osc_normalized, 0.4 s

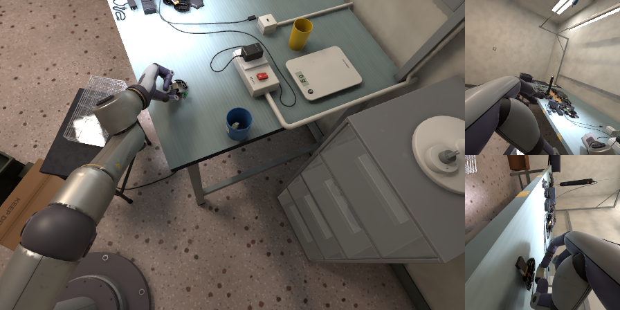R 841 -34 784, 61 -46 -64, 69 70 16, 1, tips 18 32 113, 25 69 115, 6 32 79, -11 28 70. L 427 120 1053, 80 -31 -52, -52 -79 -33, 106, tips 17 12 136, 28 -115 137, 6 -116 138, -18 -116 134. Camera 470 -388 1456, 36 13 -92, 48 -87 6

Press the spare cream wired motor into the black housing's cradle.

[0.027, 0.028, -0.001, 0.000, 0.000, 0.000, 1.00, 0.000, 0.000, 0.000, 0.000, 0.000, 0.000, 0.000, 0.000, 0.000, 0.000, 0.000, 0.000, 0.000, 0.000, 0.000, 0.000, 0.000, 0.000, -1.00, 0.000, 0.000, 0.000, 0.000, 0.000, 0.000, 0.000, 0.000, 0.000, 0.000, 0.000, 0.000]
